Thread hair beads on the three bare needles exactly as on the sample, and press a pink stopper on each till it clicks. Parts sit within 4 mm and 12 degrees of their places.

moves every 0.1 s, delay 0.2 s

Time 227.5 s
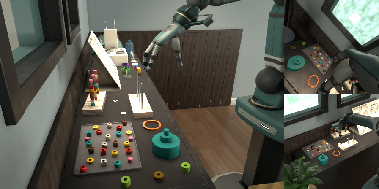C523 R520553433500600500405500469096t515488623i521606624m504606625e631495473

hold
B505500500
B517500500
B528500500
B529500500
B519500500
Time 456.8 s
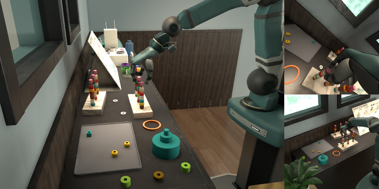C523 R501577463500600500400500497013t515527625i515566626m506543574e613496470

hold
Rt500506500i501493500
Rt500505500i501493500
Rt500501499i501497499
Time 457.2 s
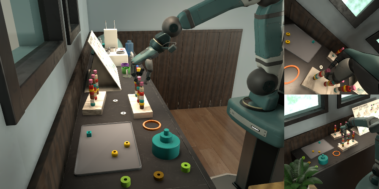C523 R501577463500600500400500496005t515532625i515560626m506543574e613496470

Rt500505498i501493497m500500499
Rt501509497i502490496m500500497
Rt501512496i501490496
Rt501511497m500500497
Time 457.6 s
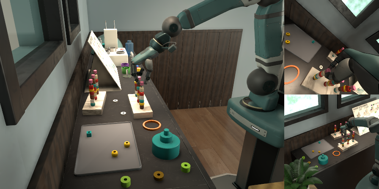C523 R501577463500600500400500497003t515533624i516558625m506543574e613496470

R500499500m500500497
R500498500m500500497
R500497500t502510497m500500497
R500497500
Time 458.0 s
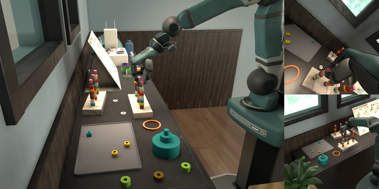C523 R501577463500600500400500497002t515534624i516558625m506544570e613496470

R500500500m500500497
R500502500t501507498i501493498m500500498
Rt500502500i500498500m500500501
Rt500499500i500501500
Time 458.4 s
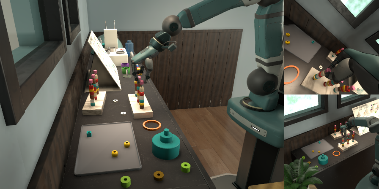C523 R501576463500600500400500496002t515534624i516558625m507544566e613496470

Rt500497500i500503500
Rt500495500i500506500m500500501
Rt500494500i499507500m500500502
Rt500497500m500499504
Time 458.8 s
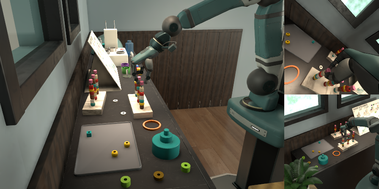C523 R501577463500600500400500496006t515531624i516560625m507544568e613496470

Rm500500505
Rm500499503
Rm500500502
hold
